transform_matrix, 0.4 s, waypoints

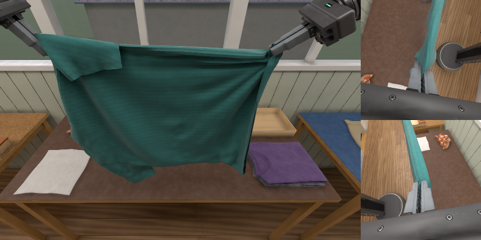R 552 -228 701, 13 76 -64, 99 -6 14, 4. L 551 323 700, 8 -49 -87, -100 -2 -8, 3. Base. Head 0 40. Camera 138 0 827, 76 0 -65, 0 -100 0
right matrix: -0.069 0.989 0.133 0.552 0.652 -0.056 0.756 -0.228 0.755 0.140 -0.641 0.701; gripper: 0.004
left matrix: -0.019 -0.996 0.084 0.551 -0.874 -0.024 -0.486 0.323 0.486 -0.083 -0.870 0.700; gripper: 0.003
base: 0.000 0.000 0.000
head: -0.002 0.699

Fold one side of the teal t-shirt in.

right matrix: -0.069 0.988 0.137 0.549 0.653 -0.059 0.755 -0.229 0.754 0.141 -0.641 0.702; gripper: 0.000
left matrix: -0.019 -0.996 0.087 0.549 -0.873 -0.026 -0.486 0.323 0.487 -0.086 -0.869 0.702; gripper: 0.001
head: -0.002 0.698
